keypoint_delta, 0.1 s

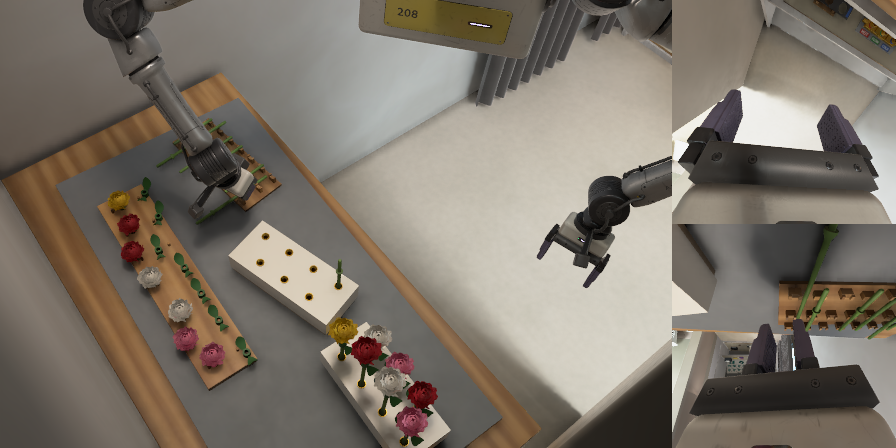R -185 1205 859, 21 93 31, -84 2 54, 24. L 494 1174 655, -21 94 -27, -79 0 61, 94. Base. Camera 2131, 2 84 54, 100 -2 0

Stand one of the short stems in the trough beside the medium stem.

R469514509522486516527485523 L500500500 B500500500
